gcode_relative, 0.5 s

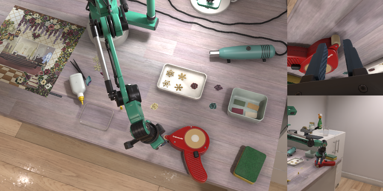R 346 307 57, -28 20 -94, -60 -80 1, 23. Camera 686 422 1101, -40 -18 -90, -33 94 -4

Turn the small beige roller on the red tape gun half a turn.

G91 G1 X-6.4 Y5.0 Z-23.6
